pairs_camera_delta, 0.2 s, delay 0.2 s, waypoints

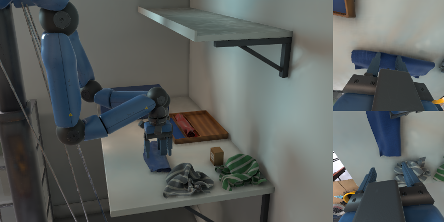R -31 160 1326, 1 94 35, 97 -9 20, 74. L -19 166 1496, 1 94 35, 22 34 -91, 44. Base. Camera 709, -1 -94 -35

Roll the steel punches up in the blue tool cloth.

R: position x=+0 y=+1 z=+1 | L: position x=+4 y=-4 z=+0 rotation rx=+0.0 ry=-0.7 rz=-0.4 | base forward=+1 left=+1 turn_left=+0.0
